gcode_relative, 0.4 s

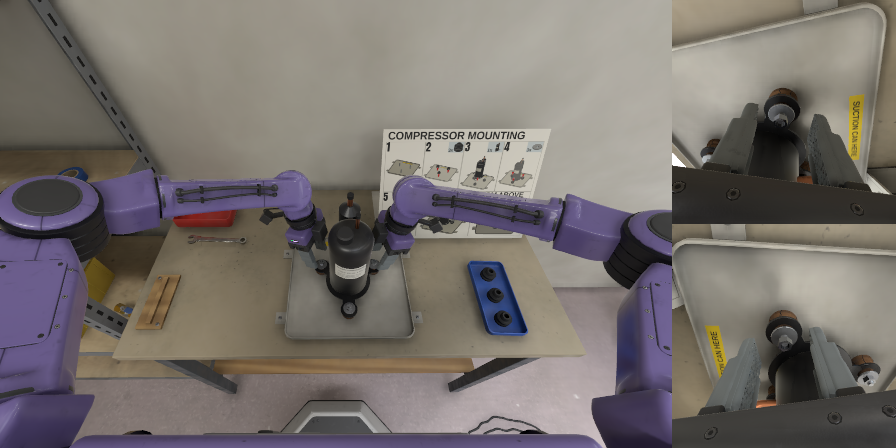R 492 -110 64, -6 21 -98, -97 -25 0, 46. L 497 50 65, -11 -18 -98, 92 -38 -3, 47. Base. Head 0 52. Camera 125 0 665, 62 0 -79, 0 -100 0

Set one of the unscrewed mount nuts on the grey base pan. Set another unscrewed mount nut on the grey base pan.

T1 G91 G1 X0.2 Y0.0 Z0.1 A-0.1 B-0.2 C-0.3 S46.3
T2 G91 G1 X-0.4 Y-0.8 Z0.5 A-0.2 B-0.3 C-2.1 S47.5
